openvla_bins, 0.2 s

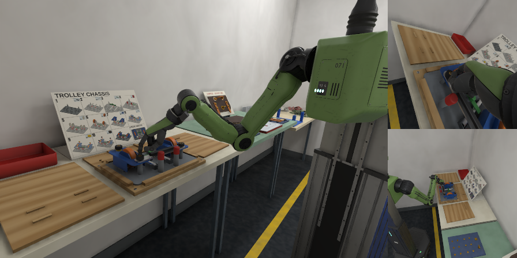R -136 89 755, -6 97 25, -100 -7 4, 0, tips 33 78 94, 20 102 124, 5 40 64, -10 37 59. Base. Camera 383, 6 -96 -26

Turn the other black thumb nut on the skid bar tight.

126 131 131 133 129 127 0 128 128 128 130 127 128 128 128 128 128 128 128 128 128 129
